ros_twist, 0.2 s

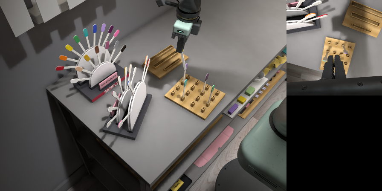R 435 155 223, 10 4 -99, 37 -93 0, 3. Camera 21 716 793, 48 -44 -76, -71 -70 -4

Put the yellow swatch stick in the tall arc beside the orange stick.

twist: {linear: {x: 0.058, y: 0.084, z: 0.062}, angular: {x: -0.06, y: 0.31, z: -1.66}}
gripper: {position: 0.000}
